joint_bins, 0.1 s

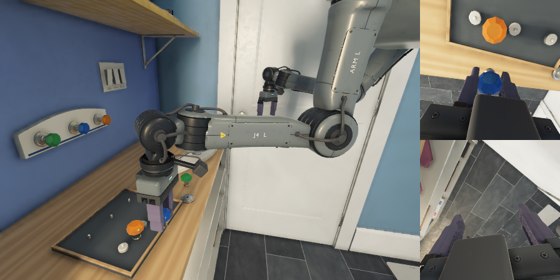R joints 21 -4 -10 83 1 -104 10, 542 -155 158, 0 0 -100, 0 -100 0, 94. L joints -4 -1 59 100 25 -97 -41, 186 591 78, 0 1 -100, 67 -74 -1, 36. Torso joints 622. Base. Camera -170 708 405, 77 -53 -35, -56 -83 2

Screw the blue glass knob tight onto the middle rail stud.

128 128 128 128 128 128 128 255 125 129 112 130 138 127 137 74 128 128 128 128
